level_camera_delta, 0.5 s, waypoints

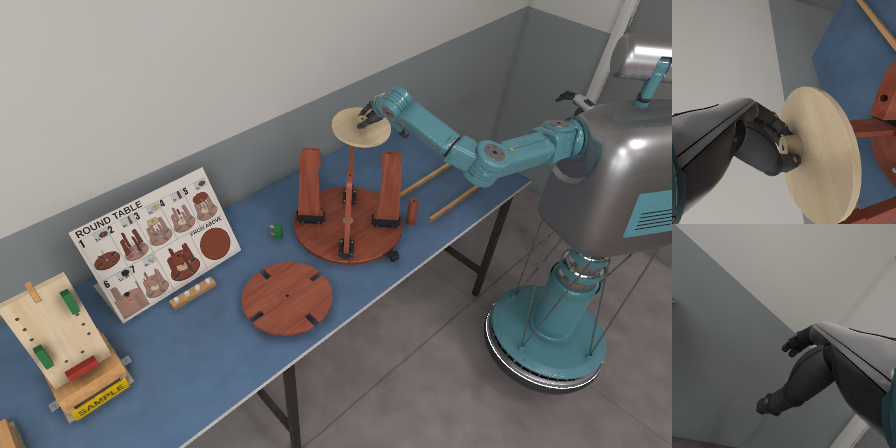R 960 1079 1801, -35 74 57, -32 -67 67, 84, tips 15 -3 124, 21 96 126, 4 96 125. L 95 822 1298, -60 76 27, -31 9 -95, 25, tips 16 -26 124, 22 -67 126, 4 -65 125. Base. Camera 1216, 1 70 72, 100 -2 0

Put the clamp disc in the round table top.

R501500499500500500500t500500500i500501500m500500501 L470534450490491498486t500480494i499515496m500506498 B500500500
